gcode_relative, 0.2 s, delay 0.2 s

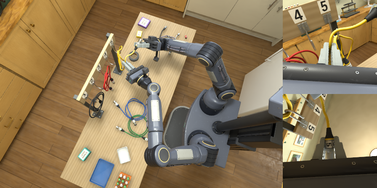R 611 -178 419, 60 61 51, -78 34 52, 17. L 647 -78 369, 90 -43 -7, -43 -83 -36, 5. Base. Camera 403 282 1222, 11 -26 -96, -93 -37 -1

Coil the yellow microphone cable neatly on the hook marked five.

T1 G91 G1 X3.5 Y-3.3 Z-9.5 A8.6 B2.8 C0.9 S1.1
T2 G91 G1 X0.3 Y-1.6 Z6.5 A-1.0 B1.1 C0.5 S0.1
